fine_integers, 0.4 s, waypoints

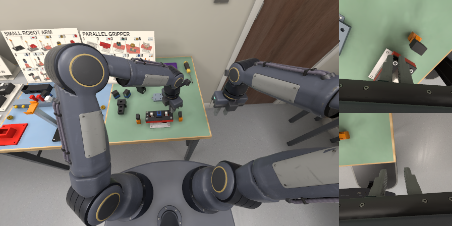R 337 -249 172, 0 0 -100, 0 -100 0, 32. L 428 -45 80, 1 -1 -100, -88 -47 0, 9. Base. Head -4 58. Camera 41 -6 670, 53 -4 -85, -7 -100 0
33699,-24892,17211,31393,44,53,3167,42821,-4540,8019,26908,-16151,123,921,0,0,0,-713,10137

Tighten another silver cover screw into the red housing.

33676,-24932,17264,31439,48,45,3167,42917,-4332,7957,26991,-16053,82,2421,-1,-30,-2,-717,10134
